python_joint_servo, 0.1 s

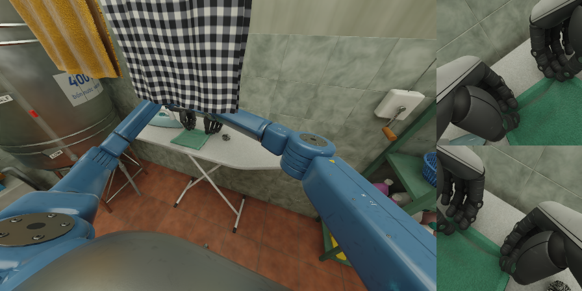R joints 80 -17 -88 49 -130 59 -110, 834 390 903, -2 22 -97, 99 14 1, 0, tips 22 58 174, 30 80 177, 6 78 176, -18 77 172, -39 81 155. L joints 44 50 -23 77 69 -74 -4, 830 518 904, -7 -17 -98, -98 22 4, 8, tips 22 -55 174, 30 -82 177, 6 -86 176, -18 -83 172, -39 -87 155. Torso joints 338. Camera 136 37 1459, 70 28 -66, 37 -93 0
right.servo_j([1.402, -0.292, -1.528, 0.852, -2.266, 1.030, -1.912])
right.gripper.move(0.000)
right.move_thumb(0.022, 0.058, 0.174)
right.move_index(0.030, 0.080, 0.177)
right.move_middle(0.006, 0.078, 0.176)
right.move_ring(-0.018, 0.077, 0.172)
right.move_little(-0.039, 0.081, 0.155)
left.servo_j([0.766, 0.878, -0.397, 1.350, 1.196, -1.298, -0.074])
left.gripper.move(0.008)
left.move_thumb(0.022, -0.055, 0.174)
left.move_index(0.030, -0.082, 0.177)
left.move_middle(0.006, -0.086, 0.176)
left.move_ring(-0.018, -0.083, 0.172)
left.move_little(-0.039, -0.087, 0.155)
torso.move(0.338)

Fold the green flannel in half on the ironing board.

right.servo_j([1.387, -0.302, -1.516, 0.803, -2.321, 0.979, -1.929])
right.gripper.move(0.004)
right.move_thumb(0.021, 0.055, 0.175)
right.move_index(0.030, 0.081, 0.177)
right.move_middle(0.006, 0.080, 0.177)
right.move_ring(-0.018, 0.078, 0.173)
left.servo_j([0.816, 0.837, -0.417, 1.276, 1.177, -1.291, -0.105])
left.gripper.move(0.010)
left.move_thumb(0.021, -0.054, 0.175)
left.move_index(0.030, -0.083, 0.177)
left.move_middle(0.006, -0.087, 0.177)
left.move_ring(-0.018, -0.083, 0.173)
left.move_little(-0.040, -0.086, 0.155)
